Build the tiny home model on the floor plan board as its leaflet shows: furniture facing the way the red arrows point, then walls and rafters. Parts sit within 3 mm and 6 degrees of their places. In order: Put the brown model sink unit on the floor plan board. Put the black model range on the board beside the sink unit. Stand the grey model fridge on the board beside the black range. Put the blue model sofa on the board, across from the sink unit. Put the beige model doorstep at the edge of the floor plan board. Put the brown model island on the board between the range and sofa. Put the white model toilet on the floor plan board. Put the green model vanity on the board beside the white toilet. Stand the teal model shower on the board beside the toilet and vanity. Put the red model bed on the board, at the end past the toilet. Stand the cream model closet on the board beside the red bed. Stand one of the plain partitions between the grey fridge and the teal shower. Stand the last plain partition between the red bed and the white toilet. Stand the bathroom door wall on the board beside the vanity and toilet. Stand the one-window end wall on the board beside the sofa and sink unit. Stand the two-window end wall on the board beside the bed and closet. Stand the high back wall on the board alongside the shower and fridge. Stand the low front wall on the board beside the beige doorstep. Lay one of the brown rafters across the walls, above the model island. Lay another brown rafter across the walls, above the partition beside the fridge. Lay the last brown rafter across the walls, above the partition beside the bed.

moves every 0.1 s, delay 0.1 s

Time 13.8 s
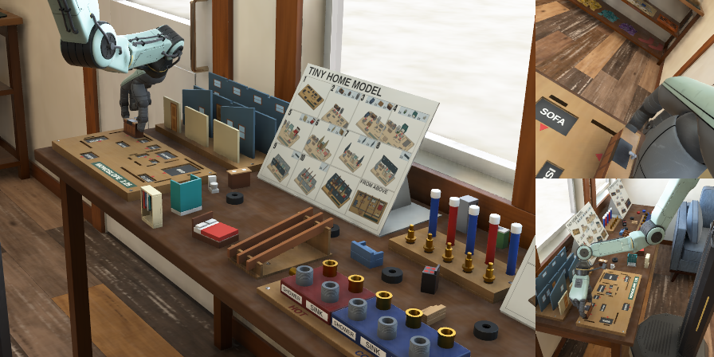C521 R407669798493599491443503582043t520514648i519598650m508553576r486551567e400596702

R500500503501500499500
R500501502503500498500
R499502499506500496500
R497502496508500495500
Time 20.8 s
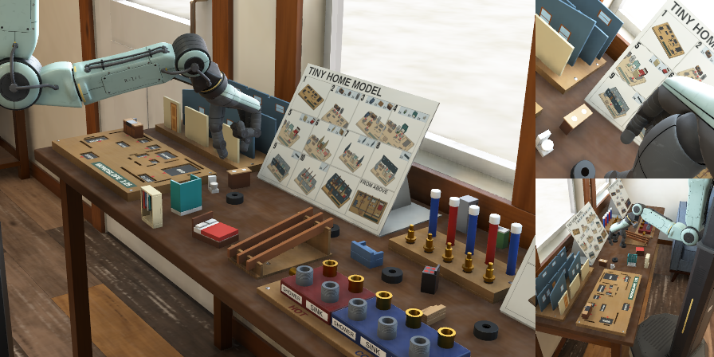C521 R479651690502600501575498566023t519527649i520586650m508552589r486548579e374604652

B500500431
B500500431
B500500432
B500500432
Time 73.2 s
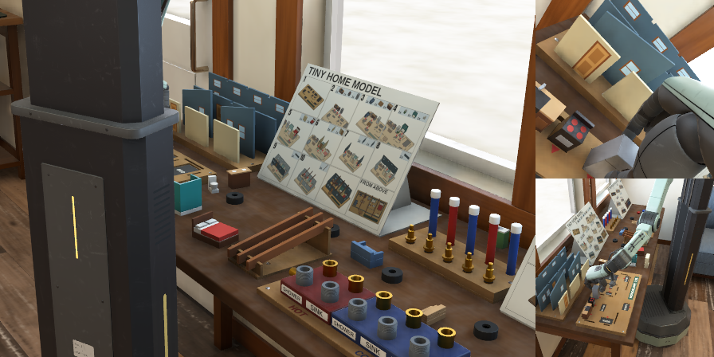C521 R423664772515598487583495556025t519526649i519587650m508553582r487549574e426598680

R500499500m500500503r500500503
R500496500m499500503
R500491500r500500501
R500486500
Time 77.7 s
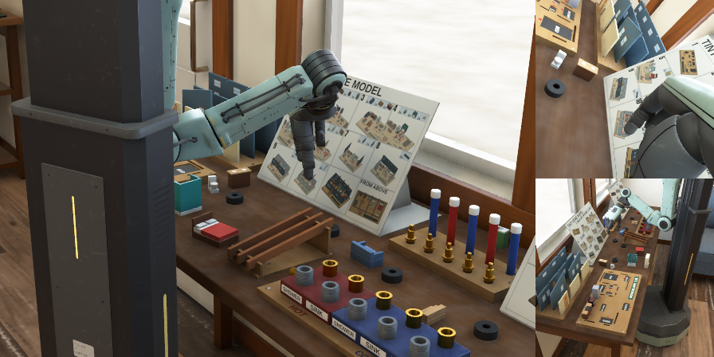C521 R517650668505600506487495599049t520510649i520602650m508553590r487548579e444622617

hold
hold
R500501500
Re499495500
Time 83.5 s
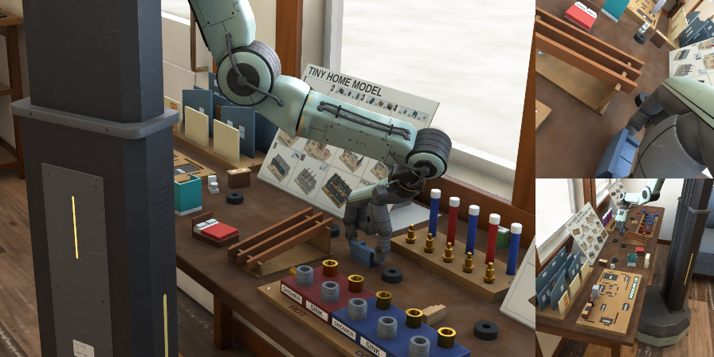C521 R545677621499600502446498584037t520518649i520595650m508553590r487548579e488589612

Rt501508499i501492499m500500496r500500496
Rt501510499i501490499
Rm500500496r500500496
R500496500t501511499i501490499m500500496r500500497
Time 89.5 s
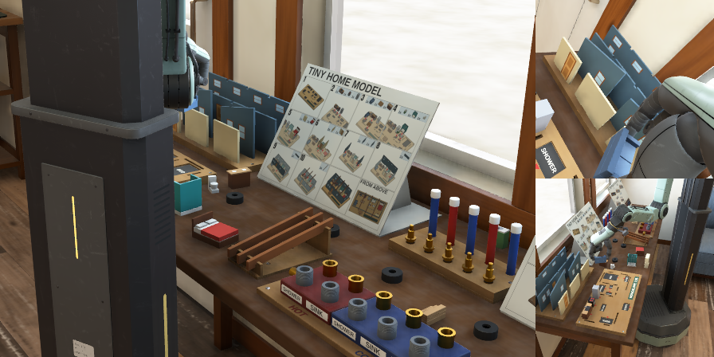C521 R447638747500600501546499589035t521519649i520593650m508554576r486552567e449600635

Re499515505
Re499516506
Re499517507
R500499500e499518508
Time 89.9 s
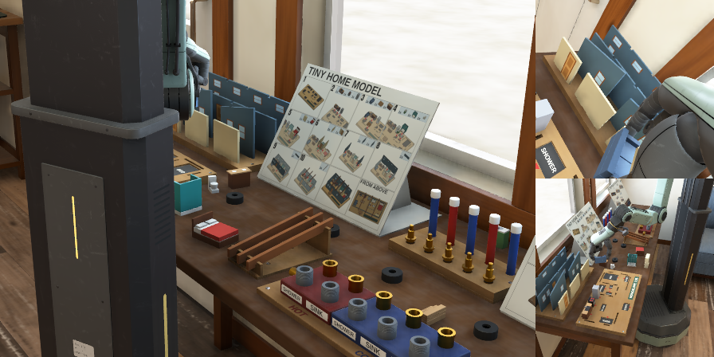C521 R447638747500600501546499589035t520519649i520593650m508554576r486552567e449607636

Re499518508
Re499518508
Re499518509
Re499518510
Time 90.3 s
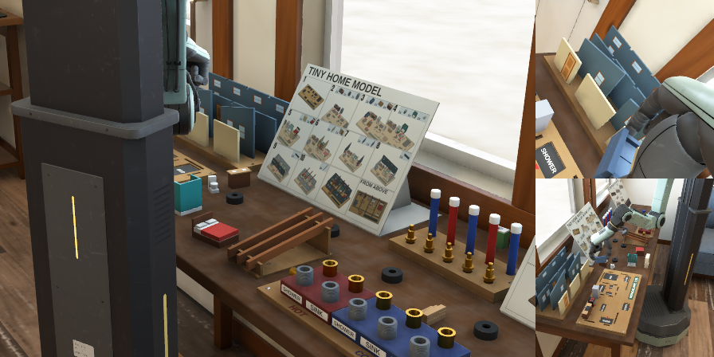C521 R447638747500600501546499589035t520519649i520593650m508554576r486552567e449615639

Re499518510
Re498518511
Re498518512
Re498517512
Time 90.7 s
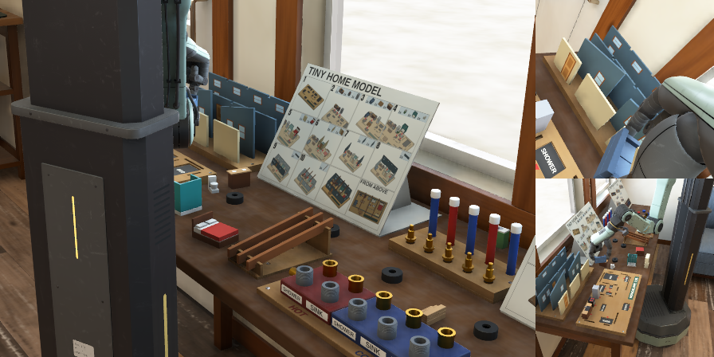C521 R447637747500600501546499589035t520519649i520593650m508554576r486552567e448623643

Re498516512
Re498516512
Re498516513
Rt499511499e498516513
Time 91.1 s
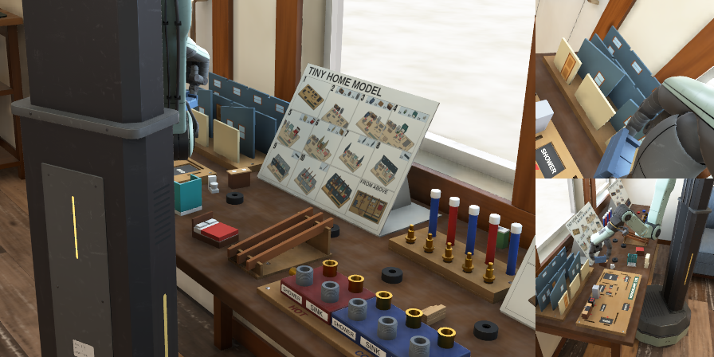C521 R447637747500600501546499589035t520519649i520593650m508554576r486552567e447631648

Re498515514
Re498515514
Re498515514
Re498514515
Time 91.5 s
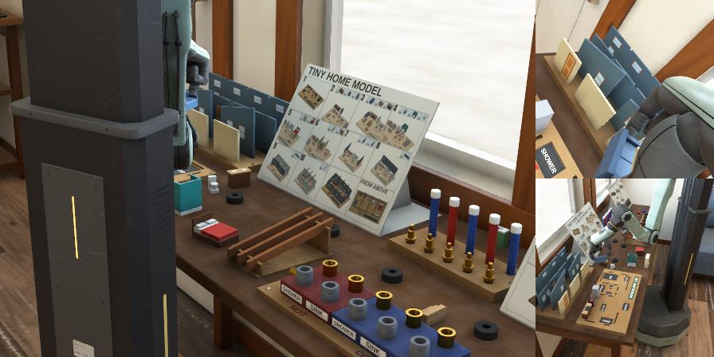C521 R447637747500600501546499589035t519519649i520593650m508554576r486552567e446638654

Re498514515
Re498511512
R500501500e499508510
Re499507508
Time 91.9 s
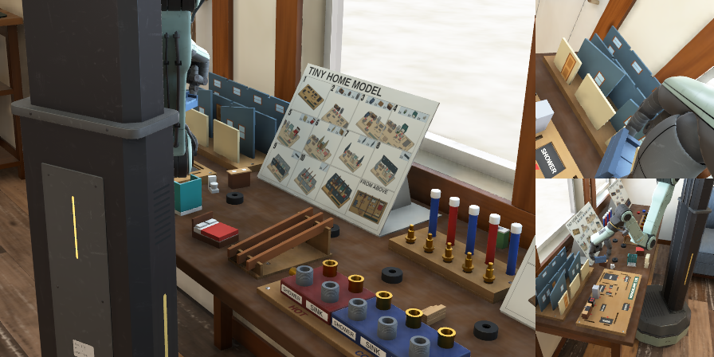C521 R447637747500600501546499589035t519519649i520593650m508554576r486552567e446644660

Re499506507
hold
Re500503504
hold
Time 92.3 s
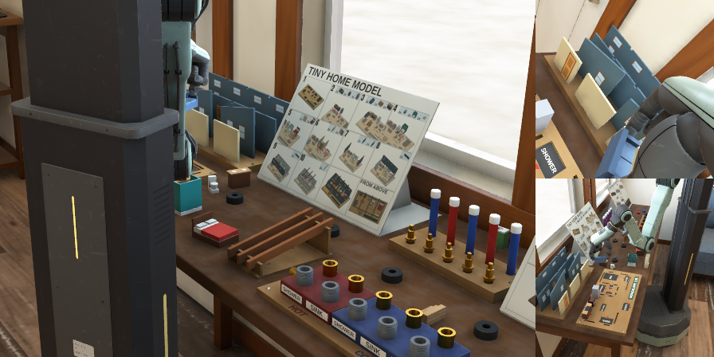C521 R447638747500600501546499589035t519519649i520593650m508554576r486552567e445646663

hold
Rt502511499
hold
hold
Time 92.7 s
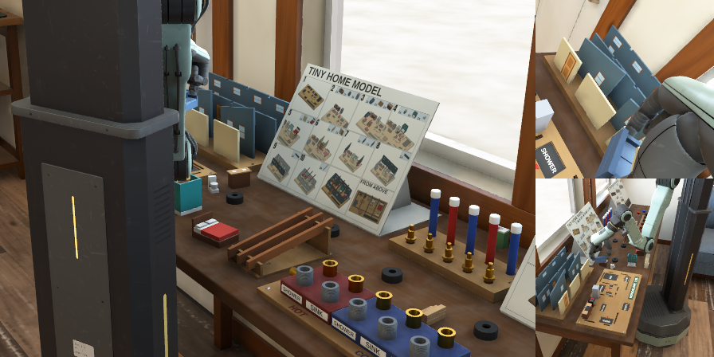C521 R447638747500600501546499589035t519519649i520593650m508554576r486552567e445647663

R482506513500504500500
R463512527500509500500
R454514531500510500500
R453514529500509500500
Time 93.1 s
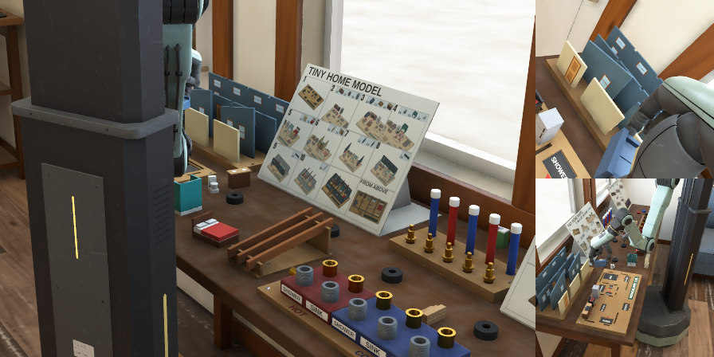C521 R439640753500600501552499585035t520519649i520593650m508554576r486552567e441645666

R454514527500509500500
R455514527501510500500
R455514527501510500500
R454515527501509501500
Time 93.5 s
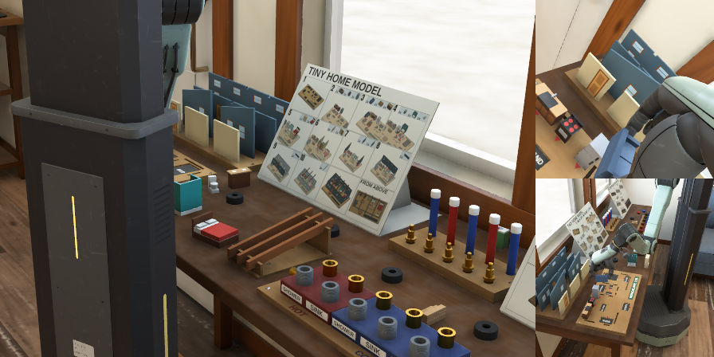C521 R419647766500600500564500577035t520519649i520593650m508554576r486552567e429638674

R457514525501509501500
R461513522501508500500
R466513520501507500500
R469514518501506501500
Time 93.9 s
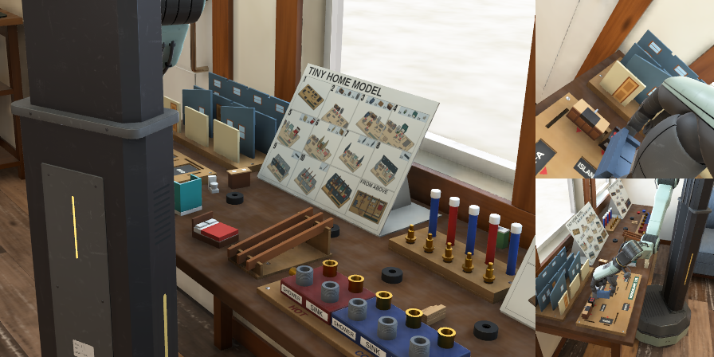C521 R401653777501600500574500567035t520519649i520593650m508554576r486552567e418627682

R472516517501506501500
R476519514501505501500
R480521512501504501500
R485522509501503501500
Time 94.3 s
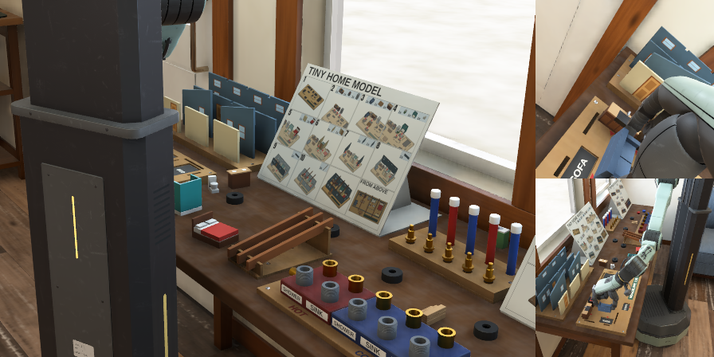C521 R389659784501600500580499561035t520519649i520593650m508554576r486552567e410616689

R491520505
R496516502
R499508500t500511498
hold
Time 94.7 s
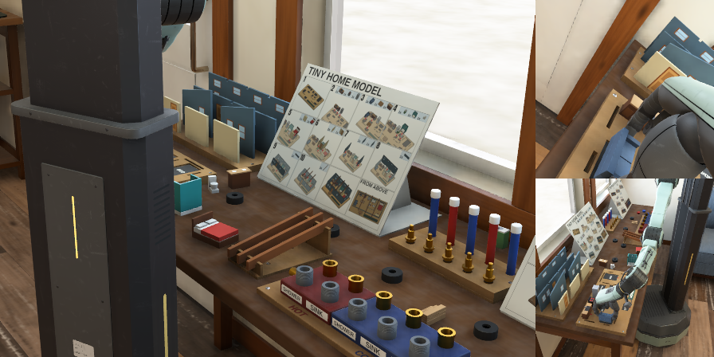C521 R384669787500600500582500558035t520519649i520593650m508554576r486552567e406609692

hold
hold
R500502499503500505500
R501503498505499509500
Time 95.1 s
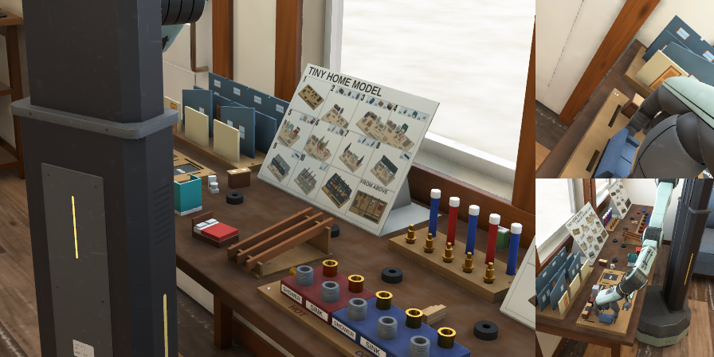C521 R384669787500600501582500558035t520519648i520593650m508554576r486552567e406610692

R502504498503499507500
R501503500
R502502500
R504501499
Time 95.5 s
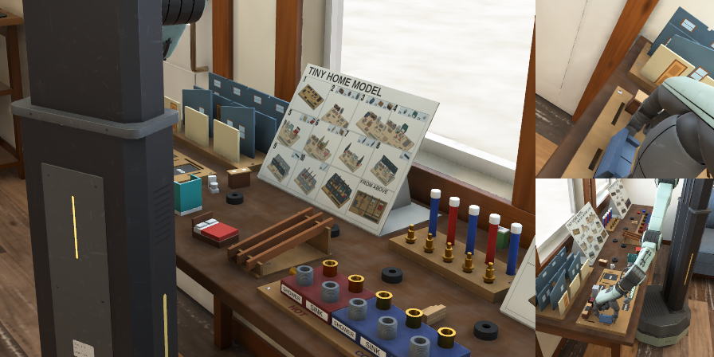C521 R384671787491599505581504559035t520519648i520593650m508554576r486552567e410617688

R504500499500500499500
R502500500499500497500
R499502501497500494500
R497504502496500492500
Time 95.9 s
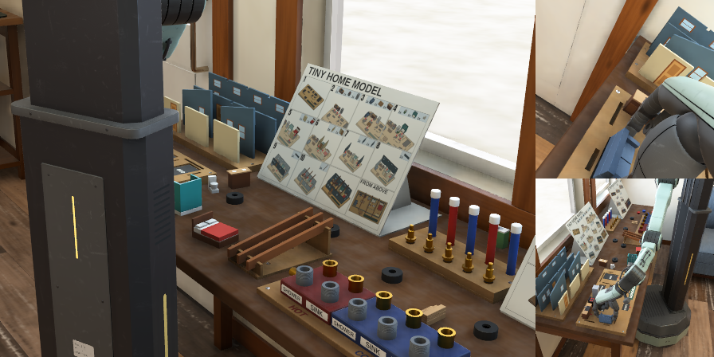C521 R385671786492600505581504559036t520519648i520593650m508554576r486552567e411617688

R496503502
R497501500499500498500
hold
hold
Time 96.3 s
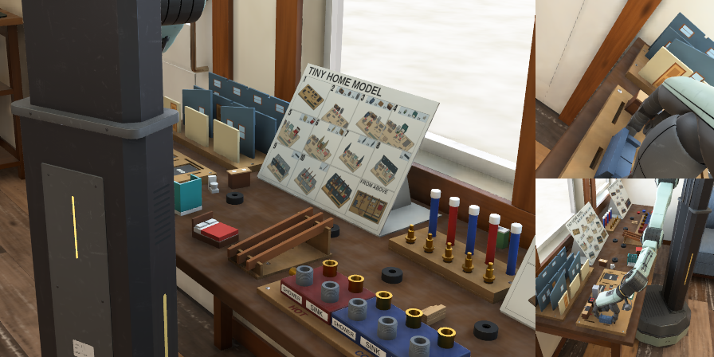C521 R384672787500600501581499558036t520519648i520593650m508554576r486552567e406610692

hold
Rt500506500i500495500
Rt501500500i500499500
Rt500499500i500501500
hold
Rt500499500i500501500
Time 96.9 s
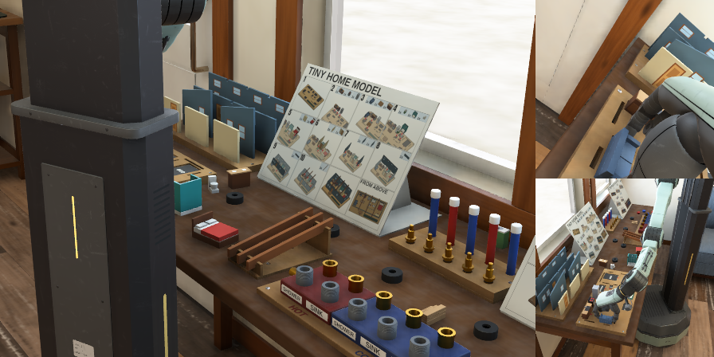C521 R384672787500600501581499559038t520517649i520594650m508554576r486552567e406610692

Rt500499500i500501500
Rt500495500i500505500m500500501r500500501
Rt499494500i500506500m500499506r500498505
Rm500498509r500499506
Rm500498509r500499506
Rm500500507r500499506
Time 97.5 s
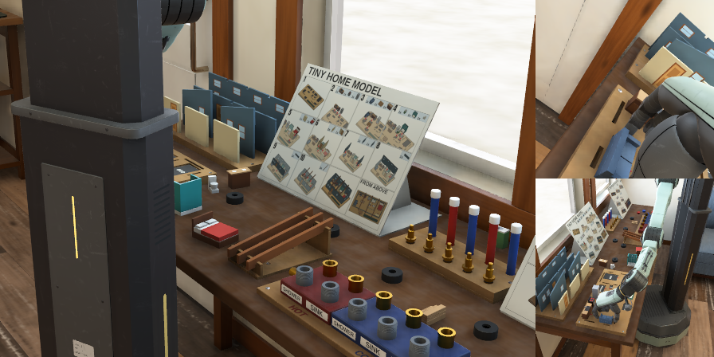C521 R384672787500600501581499559046t519512649i519601650m508552581r487551572e406610692

Rm500501505r500498505
R500496500r500498504
R500489500
R500483500
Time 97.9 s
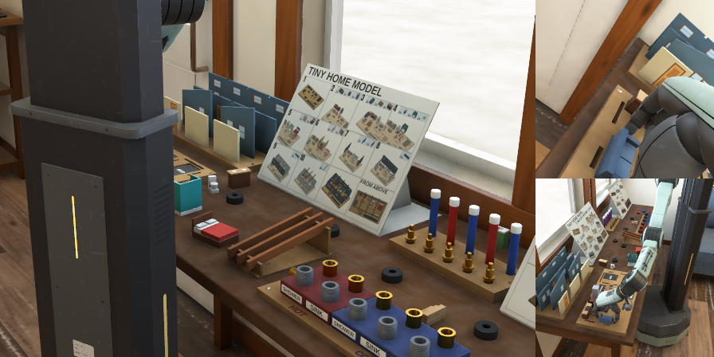C521 R384672787500600501581499559047t519511649i519601650m508553589r487549578e406610692

R500481500r500500501
R500486500
hold
hold
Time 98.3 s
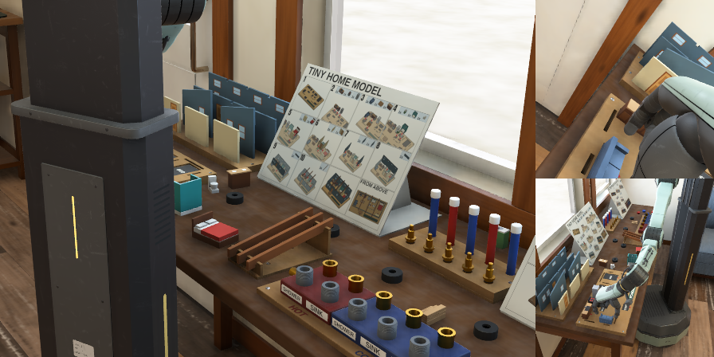C521 R384665787500600501581499559047t519511649i519601650m508553589r487548580e406610692

hold
R500499500
hold
hold
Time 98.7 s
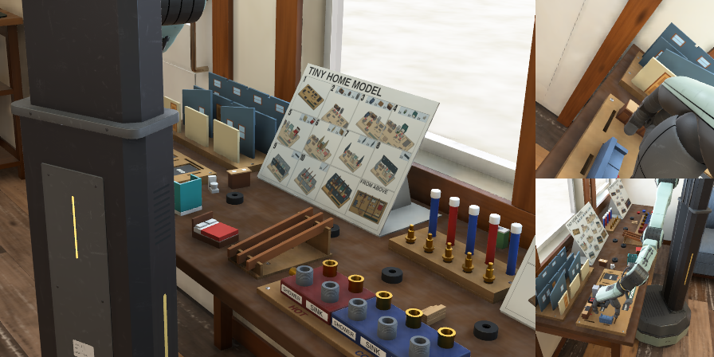C521 R383664787500600501581499559047t519511649i519601650m508553589r487548580e406610692

hold
R500499500
hold
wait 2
R502492499t500504500i500497500
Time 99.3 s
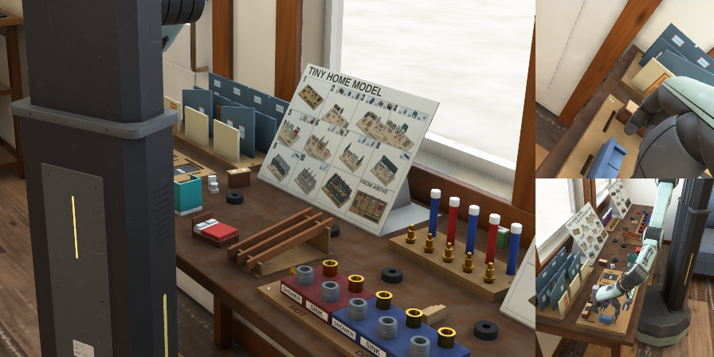C521 R383664787500600501581499559047t519511649i519601650m508553589r487548580e406610692

R505484498t500506500i500495500
R512479493i500495500
R519477489500500501500t500501500i500499500
R525478486t500504500i500496500m500500499r500500499
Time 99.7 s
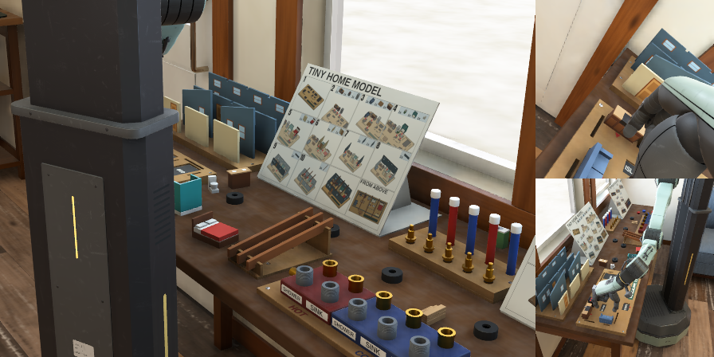C521 R387657785500600501581499559040t519516649i519596650m508553589r487548580e408613691

R531482482501500500500t500502500i500498500m500500501r500500501
R533486481i500497500m500499500r500500499
R523492487500500500500i500499500m500500501r500500501
R508497495i500499500
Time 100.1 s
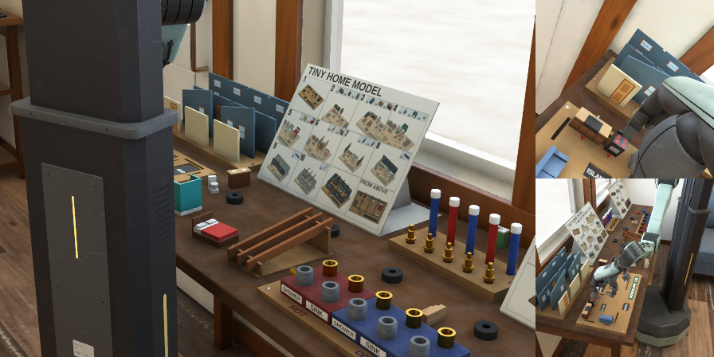C521 R400649777499600503581499559036t519518649i519594650m508552589r487548579e416624685

R501500499i500501500
hold
hold
hold
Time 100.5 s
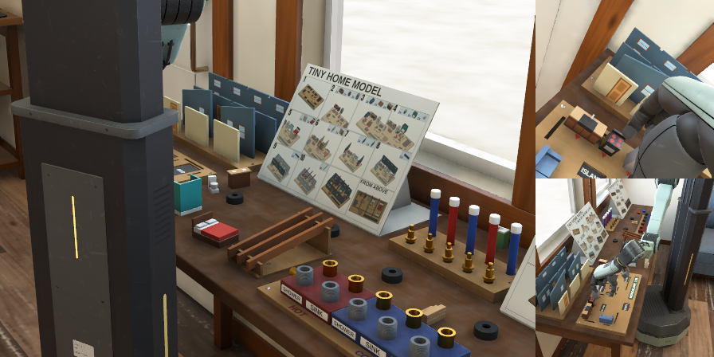C521 R401649777499600502581499559036t519518649i520594650m508553590r487548580e417625684

hold
R501501500
hold
R500500500
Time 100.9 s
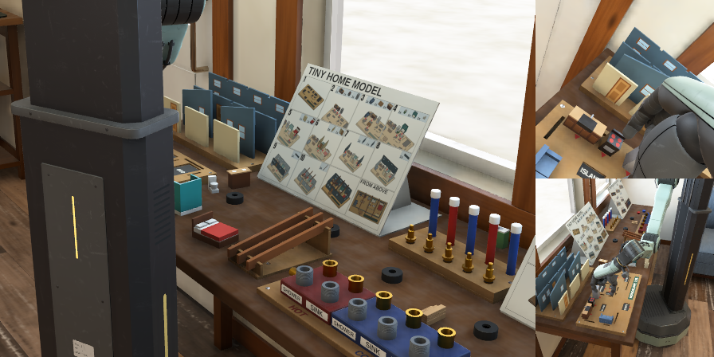C521 R401649777499600502581499559037t519518649i520595650m508553590r487548580e417625684

hold
hold
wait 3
Re501497499
R500501500e502494498
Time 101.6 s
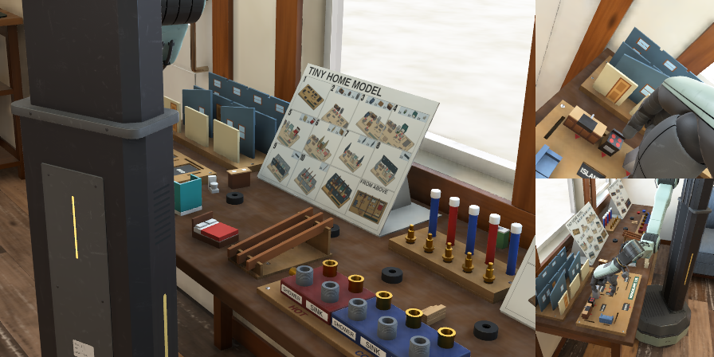C521 R401649777499600502581499559037t519518649i520595650m508553590r487548580e417625684

Re502492497
Re502492497
Re502491497
Re502489497
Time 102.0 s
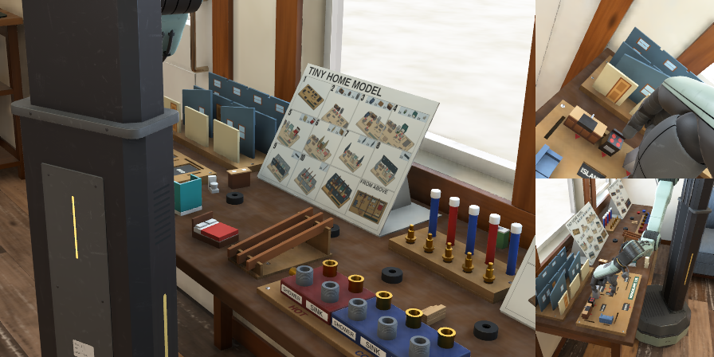C521 R401649777499600502581499559037t519518649i520595650m508553590r487548580e417622683

Re503488496
Re503487496
Re503486496
Re502485496
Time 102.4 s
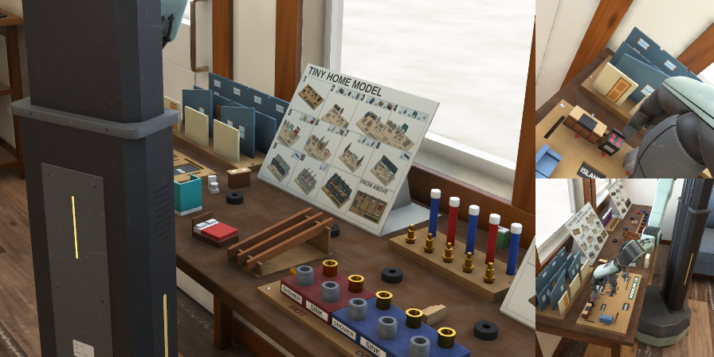C521 R401649777499600502581499559037t519518649i520595650m508553590r487548580e418617681

Re502484496
Re502484496
Re502484497
Re502484497
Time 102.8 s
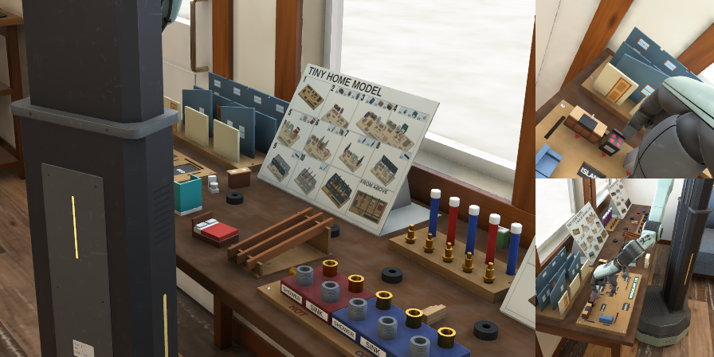C521 R401649777499600502581499559037t519518649i520595650m508553590r487548580e419609680

Re502483497
Re502482498
Re501482498
Re501482498
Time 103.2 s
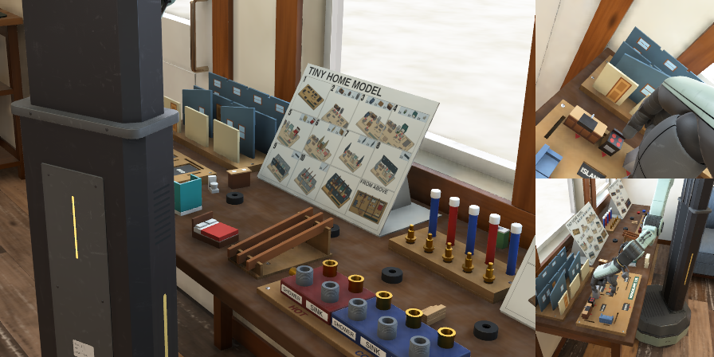C521 R401649777499600502581499559037t519518649i520595650m508553590r487548580e420601679

Re501482499
Re501482499
Re501481499
Re501480500
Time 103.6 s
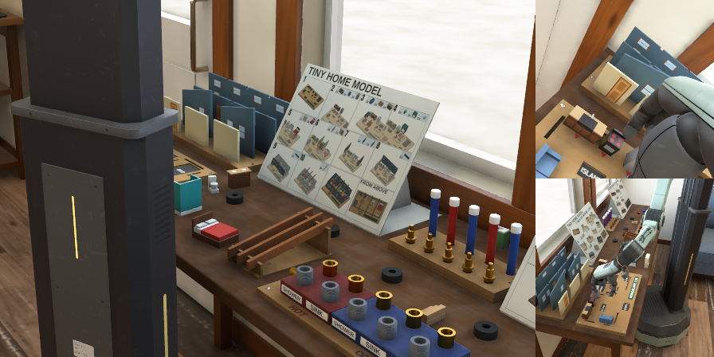C521 R401649777499600502581499559037t519518649i520595650m508553590r487548580e420593678

R501499500e500479500
Re500481501
R500499500e500486501
Re500490501
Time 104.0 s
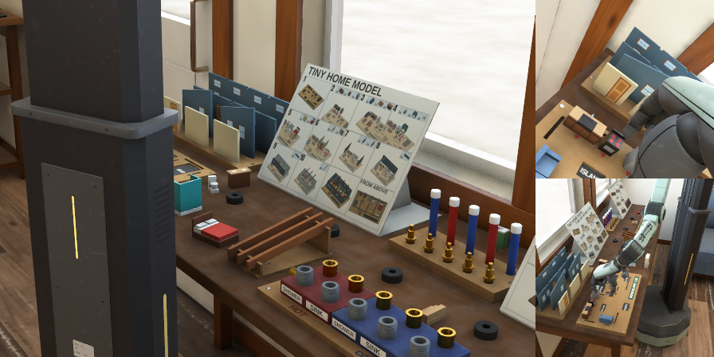C521 R401649777499600502581499559037t519518649i520595650m508553590r487548580e420584679

Re500491501
hold
Re500495500
hold
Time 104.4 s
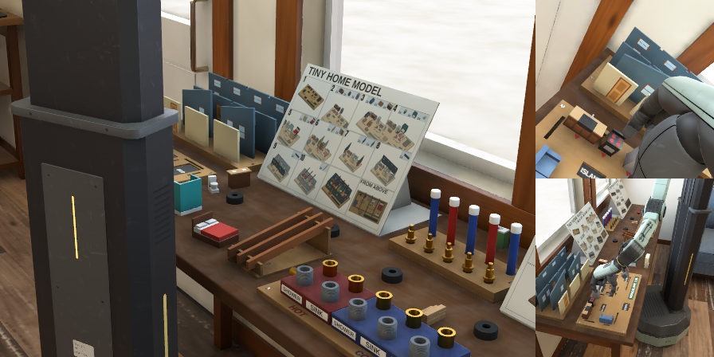C521 R401649777499600502581499559037t519518649i520595650m508553590r487548580e419580679

hold
hold
hold
R513496493500499500500
R525492485
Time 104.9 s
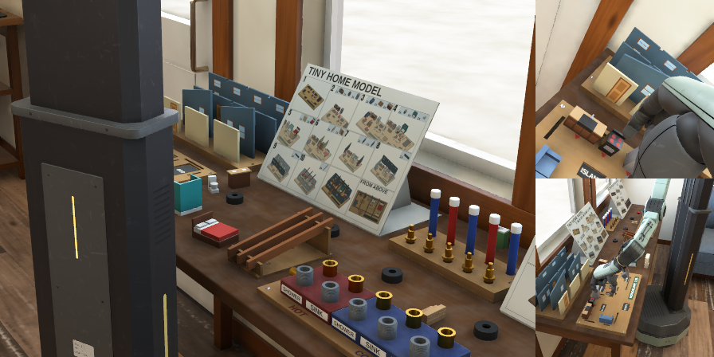C521 R401649777499600502581499559037t519518649i520595650m508553590r487548580e419579679

R530491481
R534490480500500501500
R540491477500500501500
R543490475501499501500
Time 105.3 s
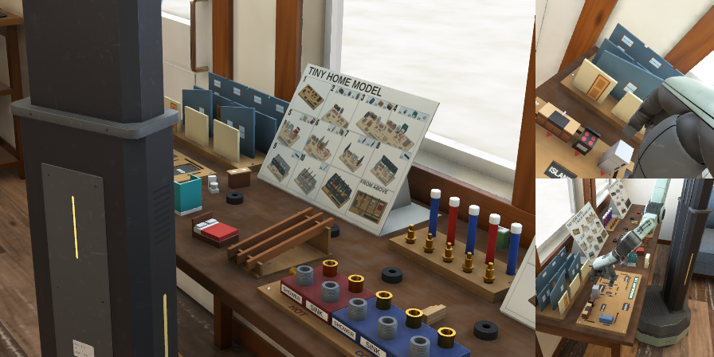C521 R413645770498600503580500559037t519518649i520595650m508553590r487548580e429590668

R546489474
R548489472500500500500
R548489472500500500500
R547489473501500501500
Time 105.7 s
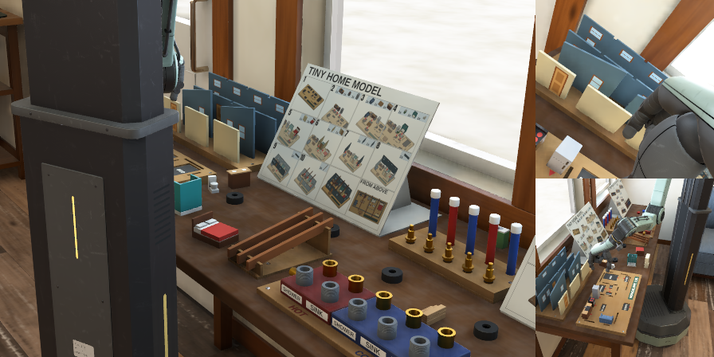C521 R433640758497600504580500560037t519518649i520595650m508553590r487548580e440599653

R547489473
R547489473500500500500
R547489473500500500500
R546490472501500500500
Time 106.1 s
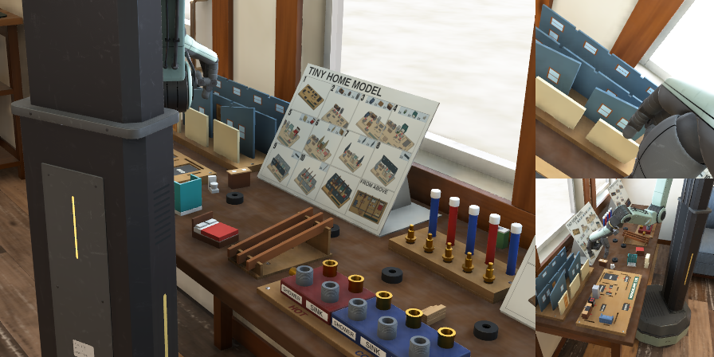C521 R454635746495600506580501561037t519518649i520595650m508553590r487548580e448604640

R545490471501499500500
R545491469
R544492468500500500500
R543494467501500501500
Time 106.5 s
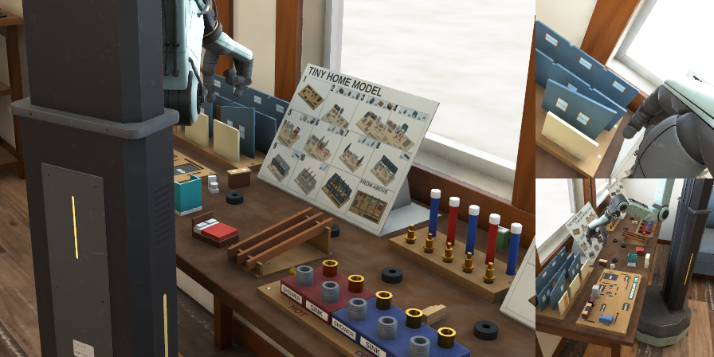C521 R474631733494600507579501562037t519518649i520595650m508553590r487548580e452605627

R542495465
R540496464500500500500
R538497464501500500500
R536498464
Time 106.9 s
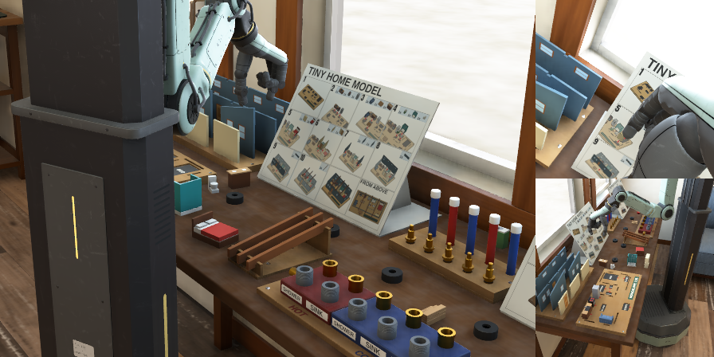C521 R493628717492599508578501562037t519518649i520595650m508553590r487548580e451606616

R533499465500500500500
R531500465500500500500
R530501464500500500500
R529502464500500500500
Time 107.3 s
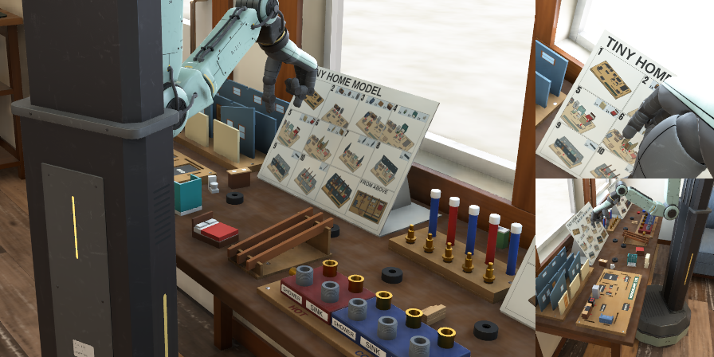C521 R508628701490599510578501563037t519518649i520595650m508553590r487548580e445605610

R527503465500500500500
R525504464500500501500
R524505463
R523505463500501500500
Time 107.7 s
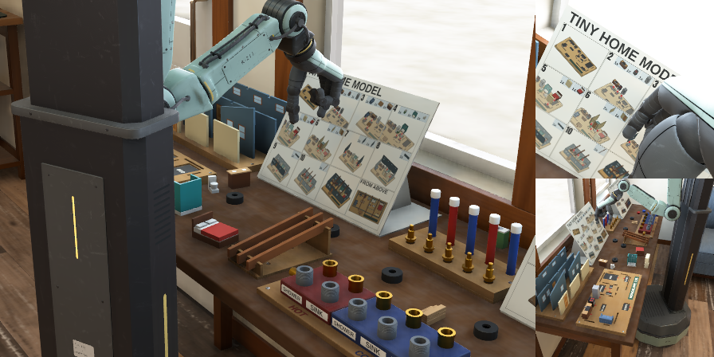C521 R520629685489599511578502563037t519518649i520595650m508553590r487548580e440605610

R523506462500500500500
R522507460500500501500
R521508459500500501500
R521509457
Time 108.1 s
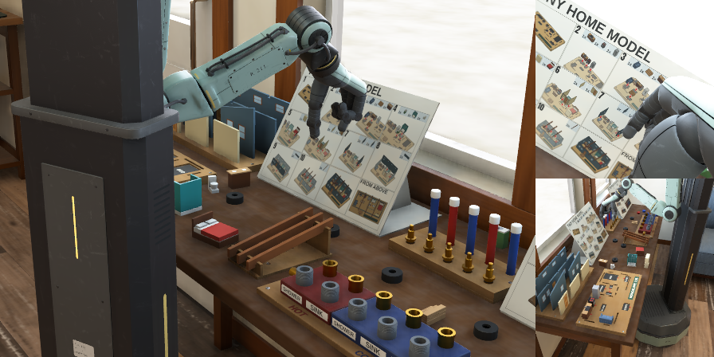C521 R530632668488598512578502563037t519518649i520595650m508553590r487548580e439605615

R520510456500500501500
R519511455
R519512453
R519513451499499501500
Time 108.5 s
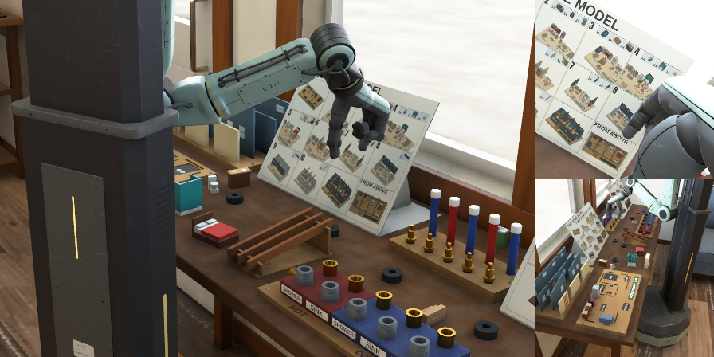C521 R537635651487598514577501563037t519518649i520595650m508553590r487548580e444605619

R519513450500499501500
R519513450500500501500
R519514450
R519514450499500502500
